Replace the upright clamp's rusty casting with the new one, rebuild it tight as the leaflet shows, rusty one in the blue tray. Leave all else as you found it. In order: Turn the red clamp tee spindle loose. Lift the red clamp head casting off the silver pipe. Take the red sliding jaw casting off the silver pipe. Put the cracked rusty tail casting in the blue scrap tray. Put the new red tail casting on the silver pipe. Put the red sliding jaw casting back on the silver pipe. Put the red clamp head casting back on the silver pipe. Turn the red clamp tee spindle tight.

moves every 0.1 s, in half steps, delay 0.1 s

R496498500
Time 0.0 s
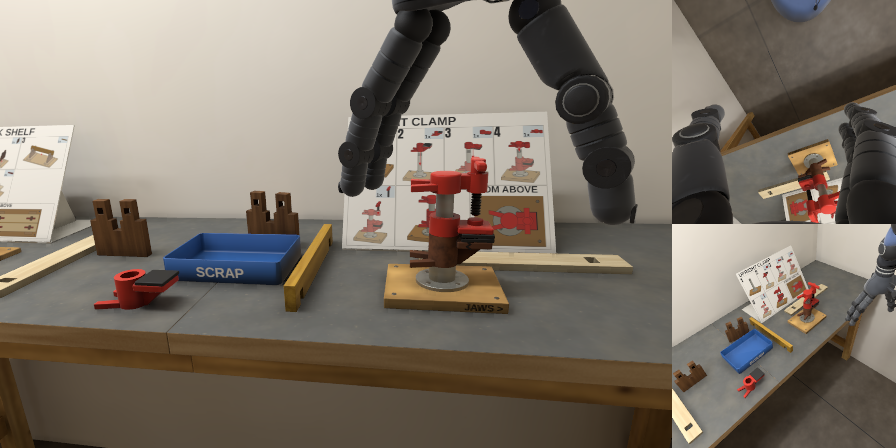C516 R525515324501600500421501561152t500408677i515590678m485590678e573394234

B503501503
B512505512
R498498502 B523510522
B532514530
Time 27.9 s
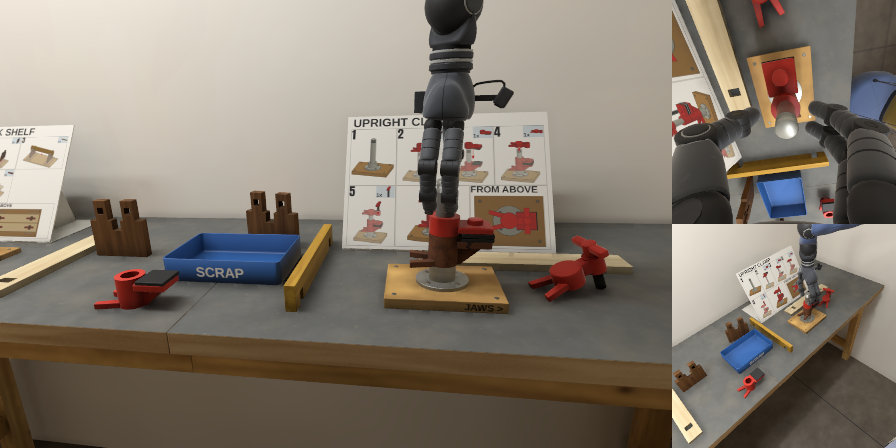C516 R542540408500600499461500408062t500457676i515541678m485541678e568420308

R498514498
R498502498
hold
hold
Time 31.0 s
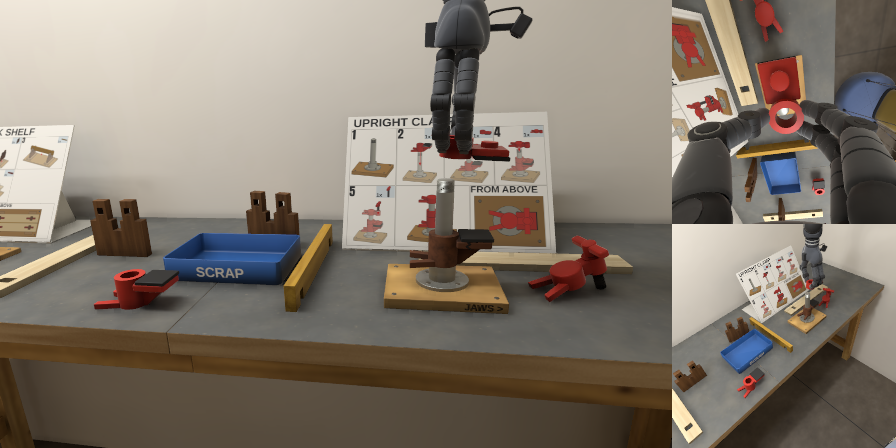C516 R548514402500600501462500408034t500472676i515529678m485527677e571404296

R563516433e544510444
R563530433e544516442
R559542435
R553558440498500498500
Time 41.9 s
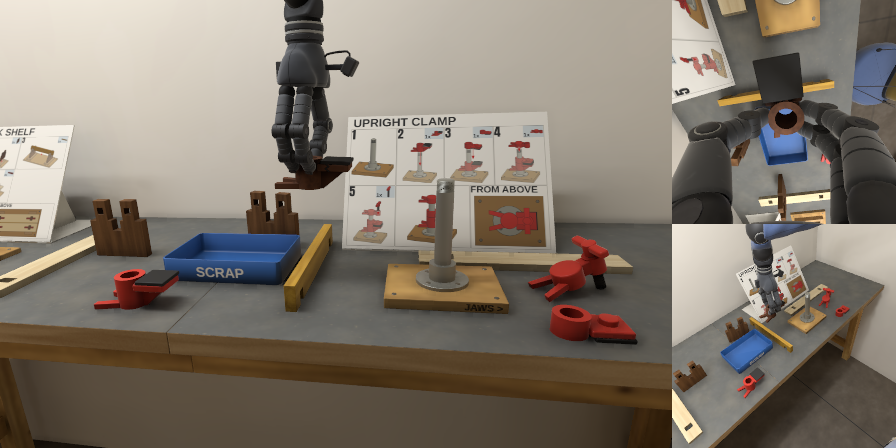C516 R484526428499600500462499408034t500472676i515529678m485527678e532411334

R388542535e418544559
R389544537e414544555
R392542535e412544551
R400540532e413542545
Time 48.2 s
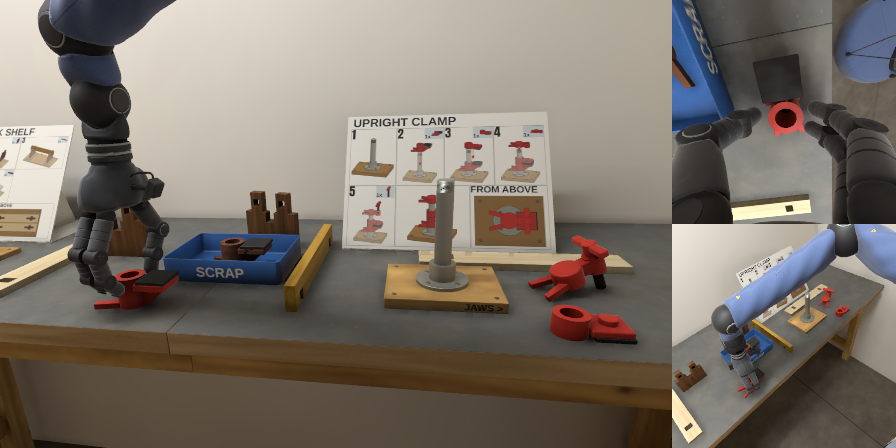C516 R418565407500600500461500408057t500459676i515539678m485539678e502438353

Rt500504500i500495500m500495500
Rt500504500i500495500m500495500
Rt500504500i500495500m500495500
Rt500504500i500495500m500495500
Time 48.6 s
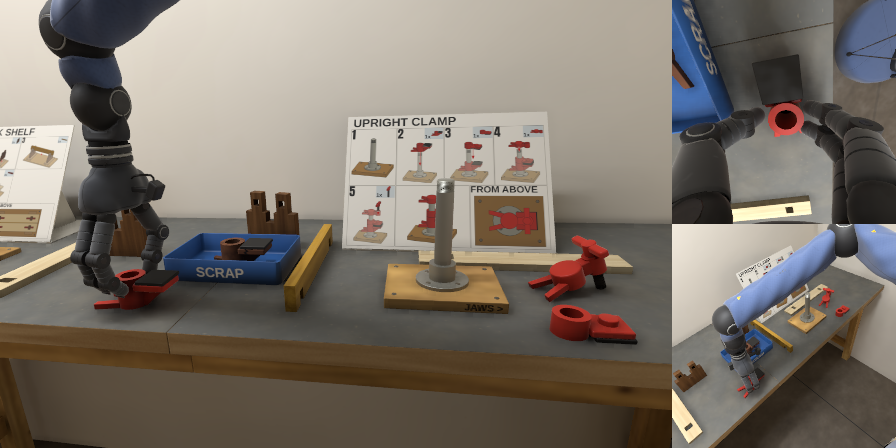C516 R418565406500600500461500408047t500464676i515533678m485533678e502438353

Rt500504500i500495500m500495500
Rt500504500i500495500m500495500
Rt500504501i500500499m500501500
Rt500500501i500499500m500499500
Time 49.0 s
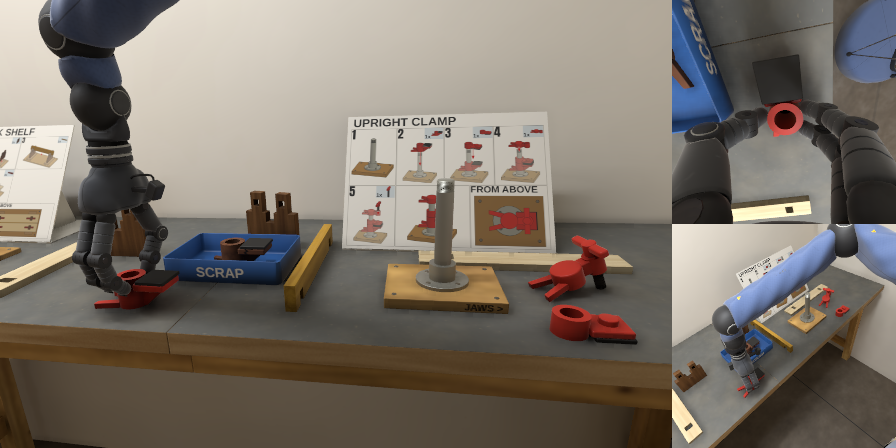C516 R418565406500600500461500408038t500468677i515529678m485529678e502438353

Rt500511497i500490497m500491497
Rt500522491i500481494m500481494
R498494498t500530487i500475491m500475491
R498474498t500528488
R498448498t500528488i500475492m500475492
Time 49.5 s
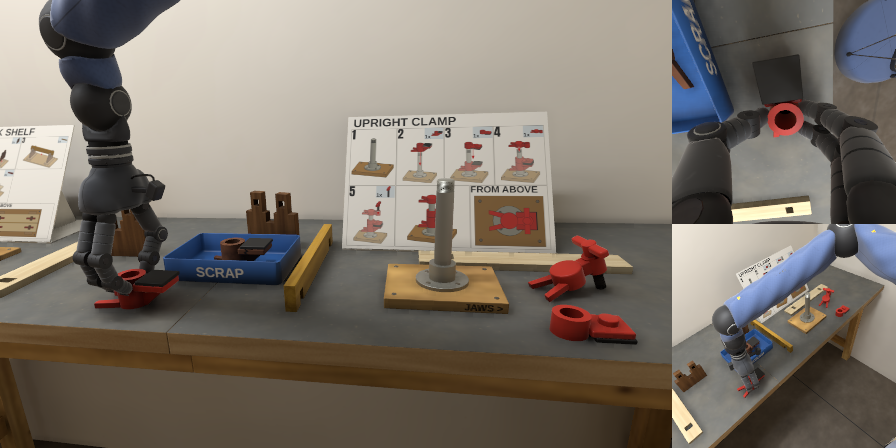C516 R418565406500600500461500408034t500471676i515528678m485528677e503437352

R500424498m500476492
R502412500e503446490
R518418501e517448485
R540436499e531460482
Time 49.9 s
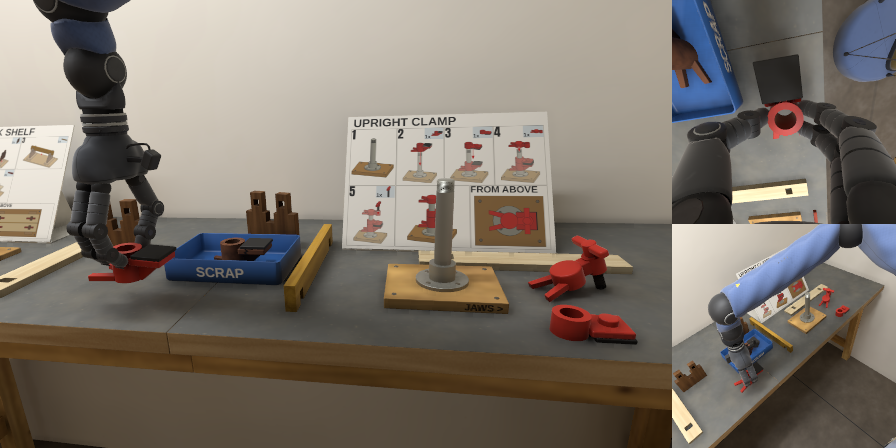C516 R418549407500600501461501408034t500471676i515527678m485527677e505426350

R568452499e552472476
R592456501e566470469
R608456499e575470462
R614454499e579470456
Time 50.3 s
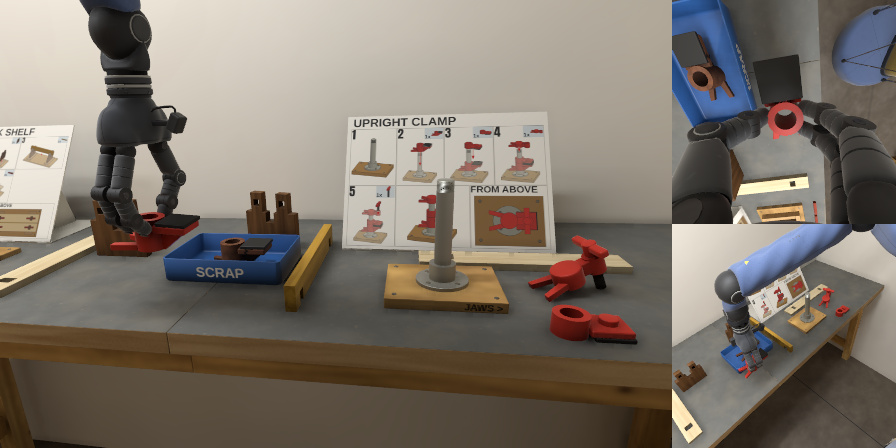C516 R432541407500600501461501408034t500471676i515527678m485527677e515421345

R618454499e576468452
R618456499e562442447
R616454501e550436448
R614452501e554454448
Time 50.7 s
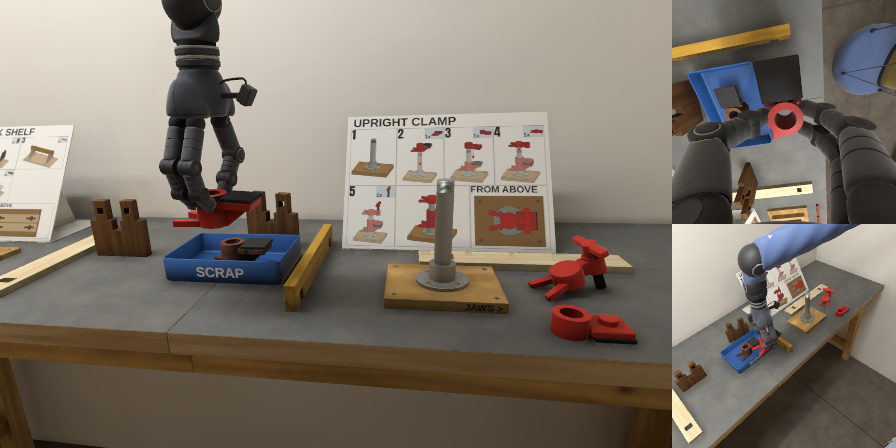C516 R460531407499600501461500408034t500471676i515527678m485527677e535408331

R616454501e556472449
R620454501e554476450
R618454501e548476452
R616454501e544478452
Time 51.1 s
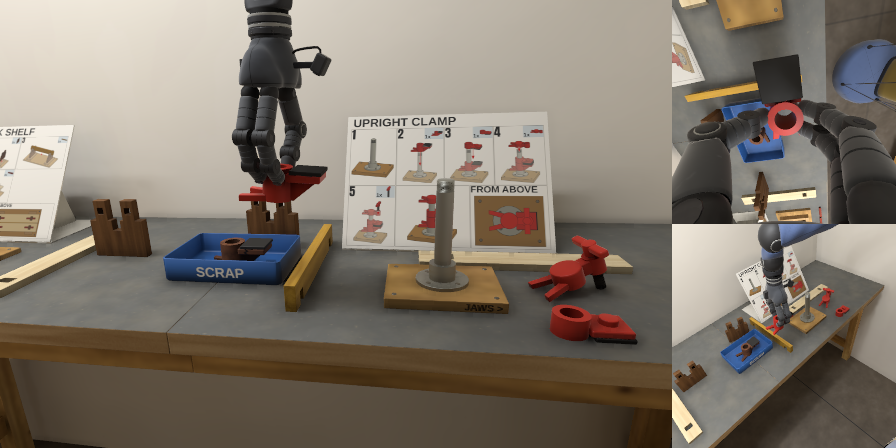C516 R486522407499600500461500408034t500471676i515527678m485527677e547402320

R616456501e541482455
R616456499e537484457
R618460499e533488461
R618466501e527490466
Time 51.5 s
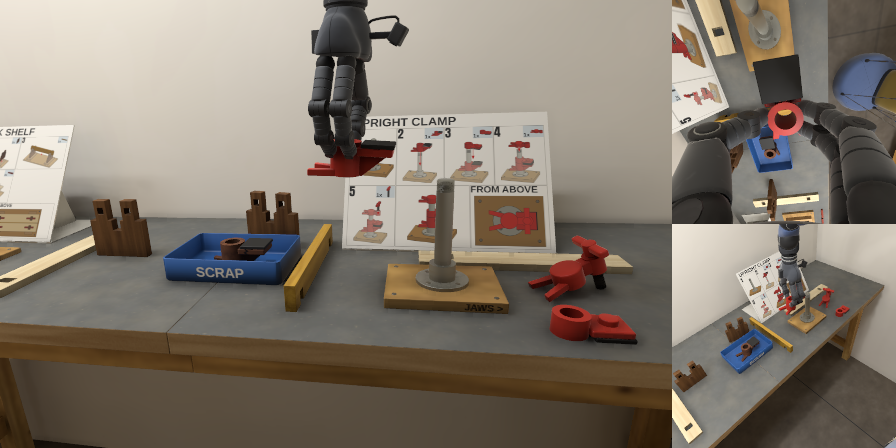C516 R509514407499600500461500408034t500471676i515527678m485527677e555399311

R614474501e524494472
R602482500e520500478
R582496500e515508487
R560510499e512514495
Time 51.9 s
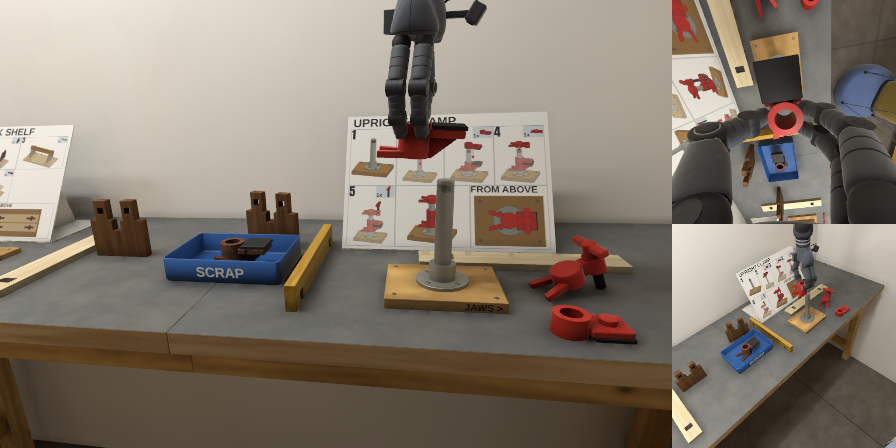C516 R536510408499600500461499408034t500471676i515527678m485527677e562397303

R534524499e508520503
R512532499502498498500
R500524500
R496504500500500498500
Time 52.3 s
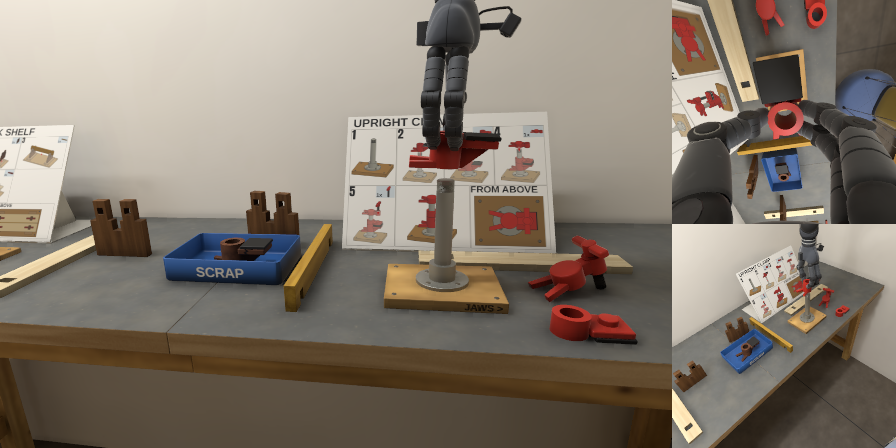C516 R543516408499600500462500408034t500471676i515527678m485527677e564401303

hold
hold
hold
hold
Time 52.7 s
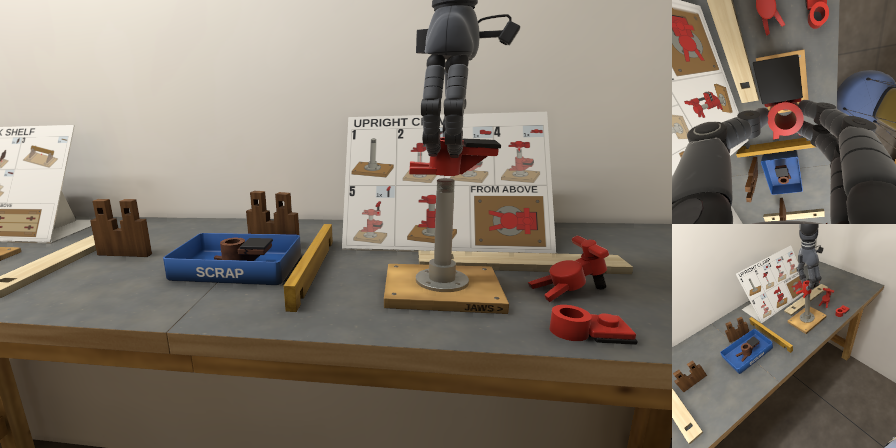C516 R543516408500600500461500408034t500471676i515527678m485527677e563401303

hold
hold
hold
R494494498
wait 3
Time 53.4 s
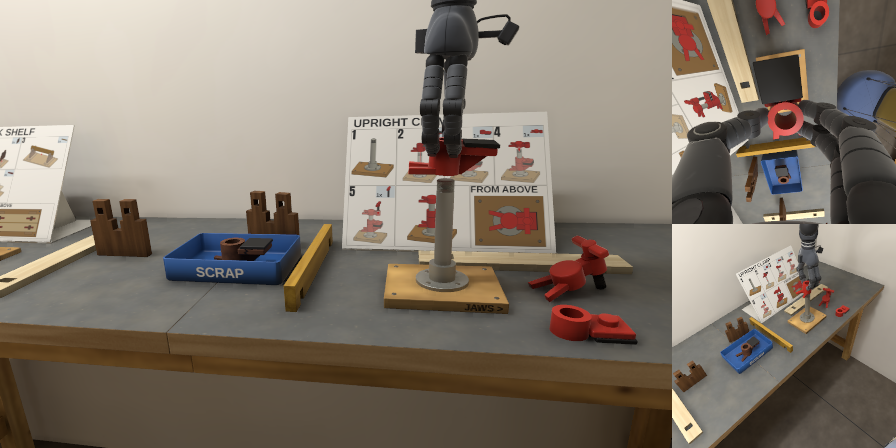C516 R542516408500600500462500408034t500471676i515527678m485527677e563401303

R498498498497500492500
R498502496495500486500
R496504498
R496506498
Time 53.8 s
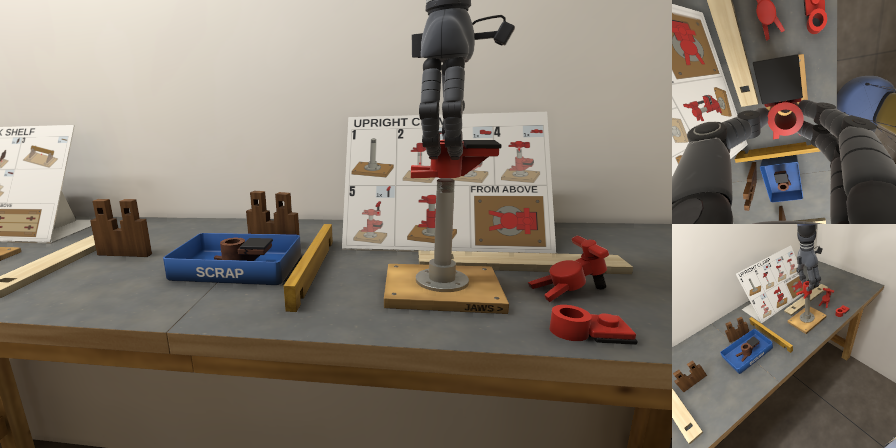C516 R543517408505600498462500408034t500471676i515527678m485527677e561400306

R498506496
R498506498
R496504498
R496504498
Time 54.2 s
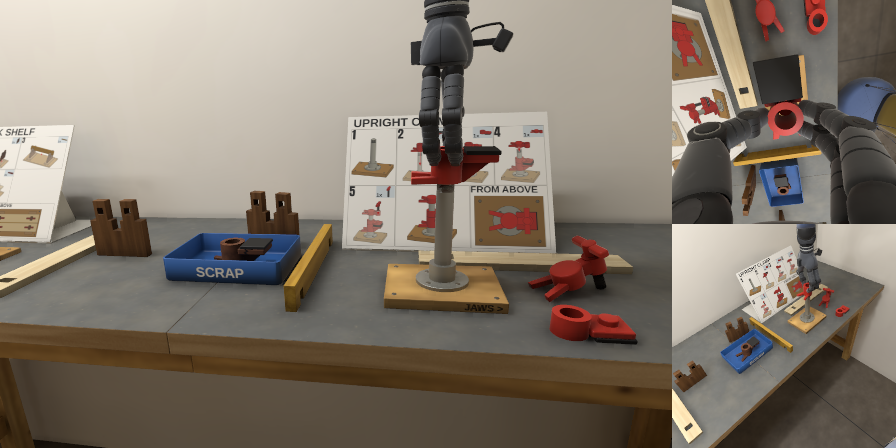C516 R543520407505600498462500408034t500471676i515527678m485527677e561401306

hold
hold
hold
R496514500
R496536500
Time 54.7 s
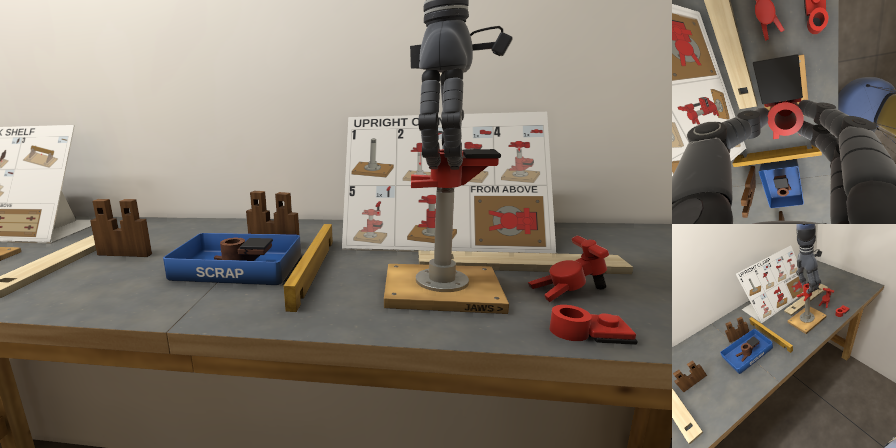C516 R543521407505600498462500408034t500471676i515527678m485527677e561402307

R496552498
R498554500
R498554498e501536518
R496554498e499534518
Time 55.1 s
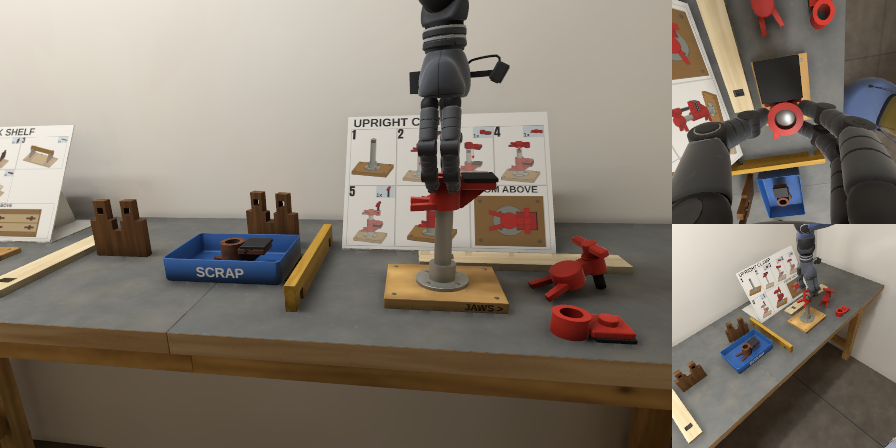C516 R543533408505600497462500408034t500471676i515527678m485527677e562409310

R496554498e501538516
R496556498e501540516
R498550500
R498542498i500475490m500477493
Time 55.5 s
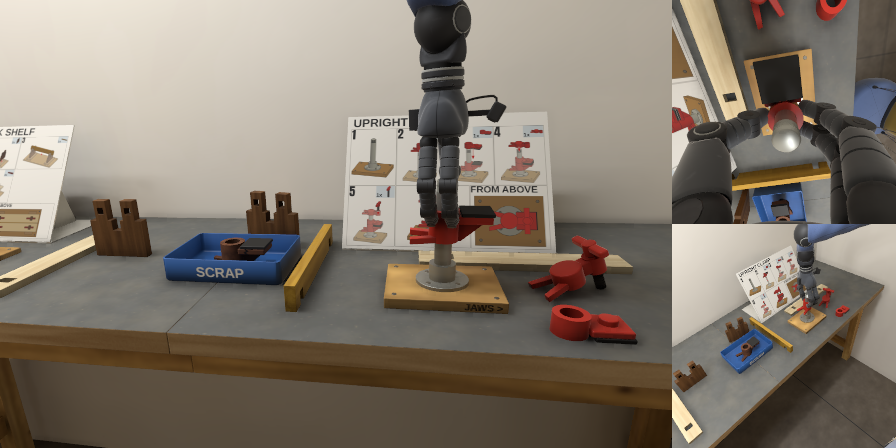C516 R543544408505600497462500408034t500471676i515527678m485527677e562415312

R498532498
R498520498
R496506498
hold
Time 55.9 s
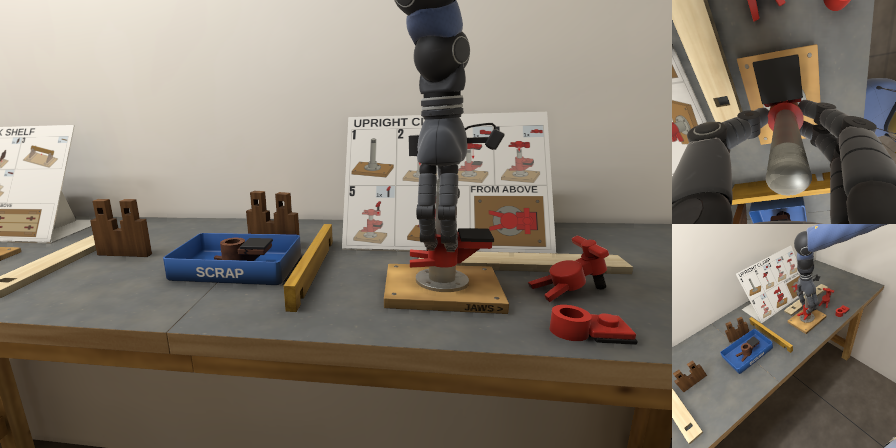C516 R543552408505600498462500408034t500471676i515527678m485527678e563420313

hold
hold
Rt500515495i500487496m500488497
Rt500501500i500499500m500499500
R498496498t500499500i500501500m500501500
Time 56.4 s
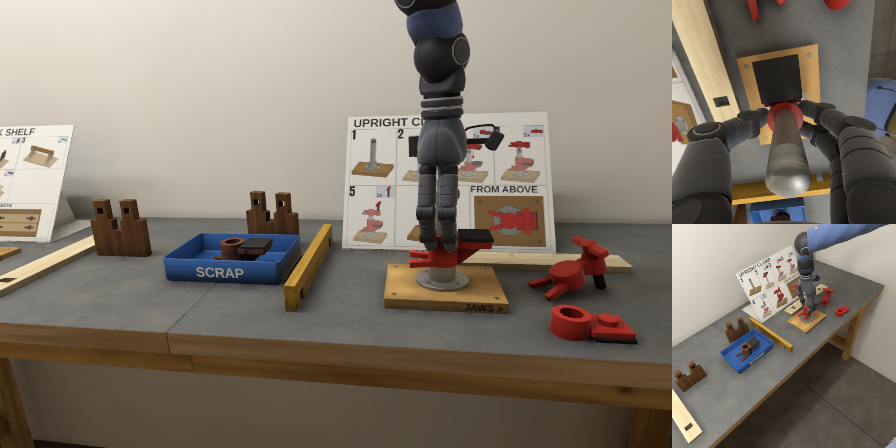C516 R543552408505600498462500408035t500470676i515527678m485527678e563420313

R498492498t500498500i500503500m500503500
R498474500t500497500i500504500m500504500
R498448500t500493500i500509500m500509500
R496424498t500483500i500517500m500516500
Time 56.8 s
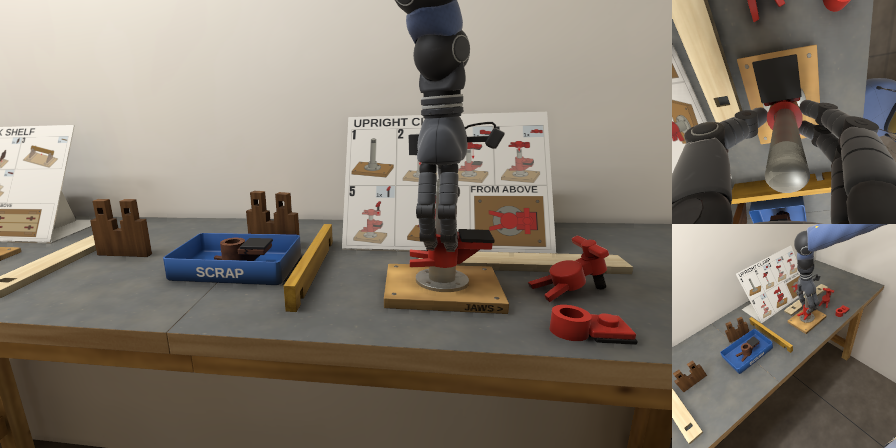C516 R543549408505600498462500408042t500467676i515531678m485531678e563417312

R496412498t500485500i500516500m500516500
R496408500e487452491
R498410498
R498416498
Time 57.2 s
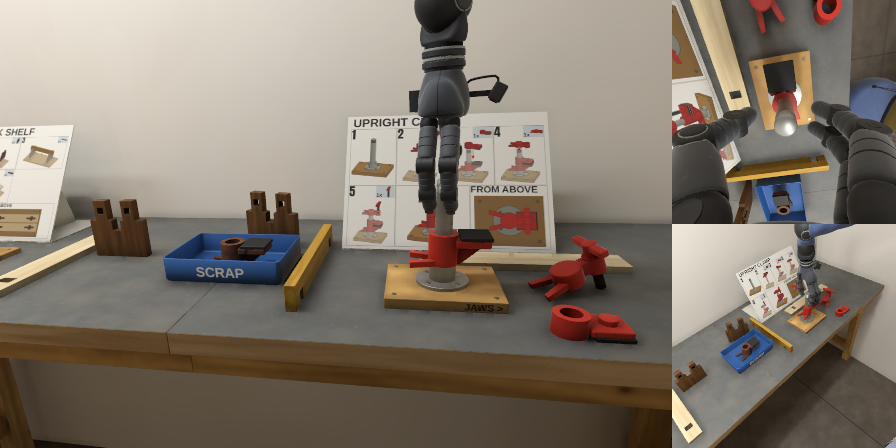C516 R543534408505600498462501408072t500452676i515546678m485546678e562409309

R502428494
R528452470
R558478441500498502500
R574498424e557500429
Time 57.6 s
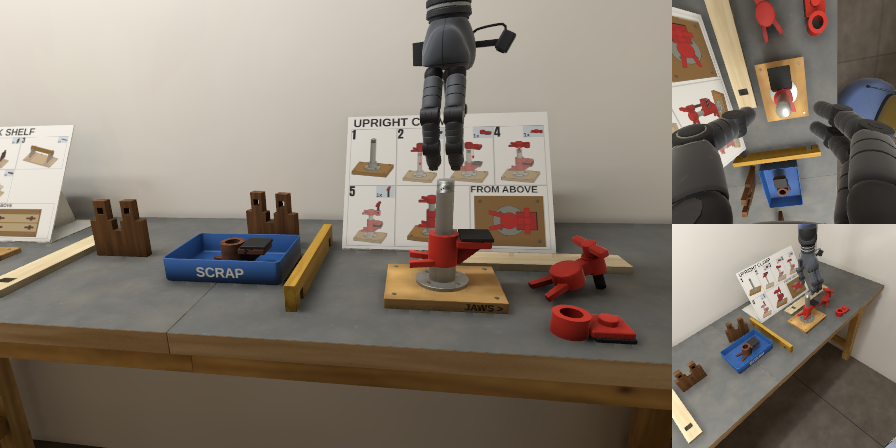C516 R547519403506600498462500408075t500451676i515548678m485548678e566400300

R574512422500500504500e555506429
R567530431500500504500
R561546437500500504500
R556564443500500502500
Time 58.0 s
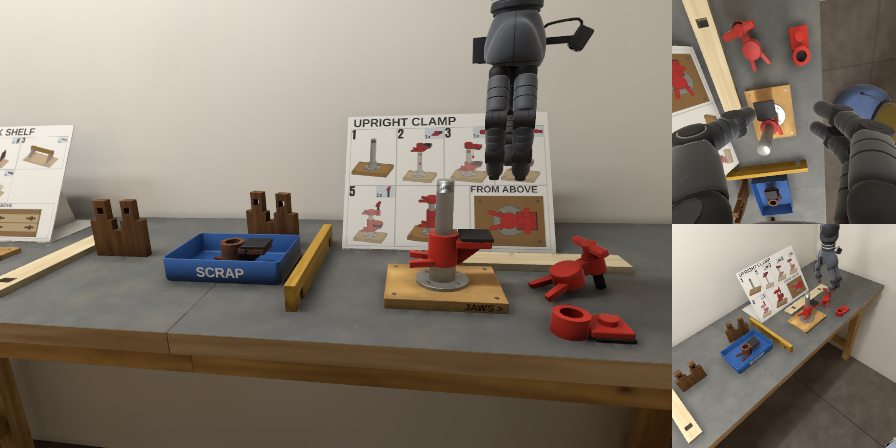C516 R563524388503600499462500407075t500451676i515548678m485548678e578403285

R548574450502500502500
R541584457502498502500e549576460
R535590461502500502500e544584470
R524594472e529572486
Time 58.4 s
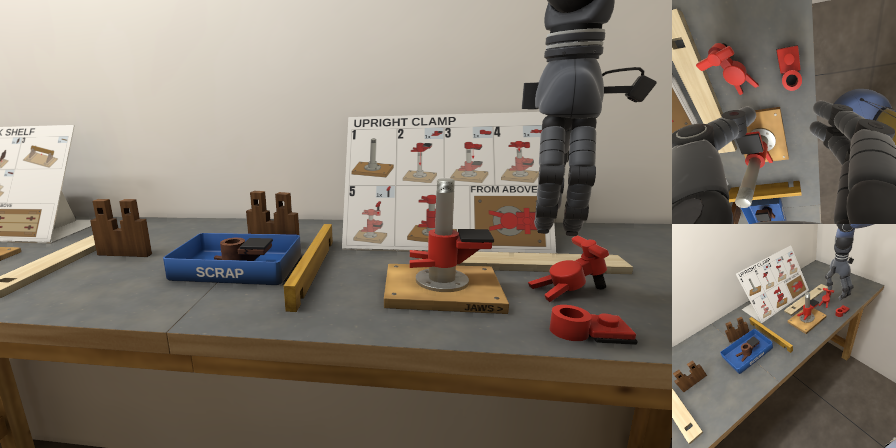C516 R572538379501600500463500407075t500451676i515548678m485548678e586413278

R513590483e520572498
R503572492e516574503
R502552494e512558501
R500524496
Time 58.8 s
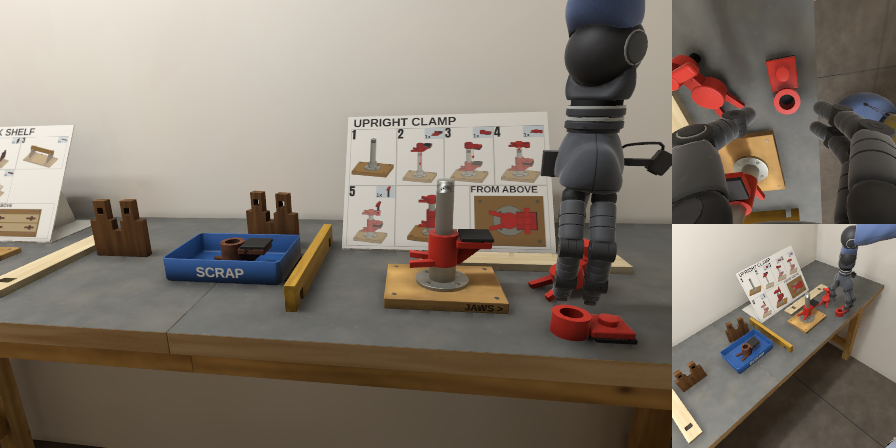C516 R576559375500600500463500407075t500451676i515548678m485548678e591430276

R498506498
hold
hold
hold
